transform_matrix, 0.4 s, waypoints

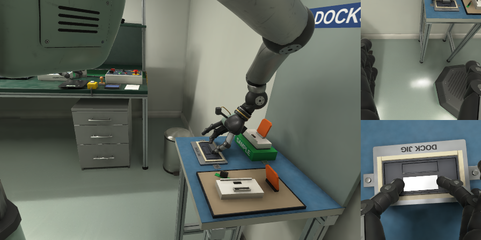R 529 -192 34, -36 44 -82, 77 64 1, 46, tips 0 -33 145, 23 82 143, 0 30 146, -23 82 143. L 349 352 264, 46 -69 -55, -83 -56 0, 126, tips 0 76 145, 23 -74 147, 0 -74 147, -23 -74 147. Base. Camera -137 -392 425, 81 43 -40, 50 -87 7
right matrix: -0.526 0.771 -0.360 0.529 0.630 0.637 0.444 -0.192 0.571 0.006 -0.821 0.034; gripper: 0.046; thumb: 0.000 -0.033 0.145; index: 0.023 0.082 0.143; middle: 0.000 0.030 0.146; ring: -0.023 0.082 0.143
left matrix: 0.310 -0.831 0.462 0.349 -0.459 -0.557 -0.692 0.352 0.832 0.002 -0.554 0.264; gripper: 0.126; thumb: 0.000 0.076 0.145; index: 0.023 -0.074 0.147; middle: 0.000 -0.074 0.147; ring: -0.023 -0.074 0.147
base: 0.000 0.000 0.000

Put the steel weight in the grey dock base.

right matrix: -0.521 0.771 -0.367 0.529 0.634 0.637 0.438 -0.192 0.572 -0.004 -0.821 0.033; gripper: 0.050; thumb: 0.000 -0.035 0.145; index: 0.023 0.083 0.143; middle: 0.000 0.033 0.147; ring: -0.023 0.083 0.143
left matrix: 0.309 -0.831 0.463 0.349 -0.460 -0.557 -0.692 0.351 0.832 0.001 -0.554 0.264
base: 0.000 0.000 0.001
